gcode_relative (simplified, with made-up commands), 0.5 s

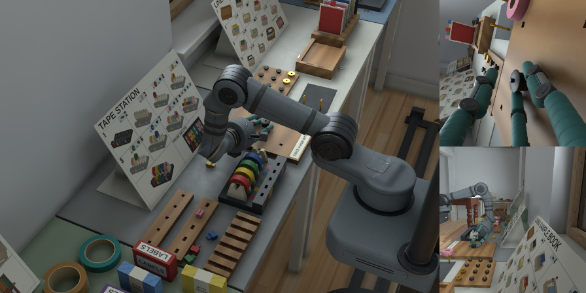R 497 -274 42, -16 -94 -31, -83 30 -47, 41. Base. Camera -16 1084 1232, 33 -67 -67, -90 -44 -1

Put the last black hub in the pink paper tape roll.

G91 G1 X-0.4 Y-1.4 Z2.4 A4.3 B-0.7 C-0.1 S45.5
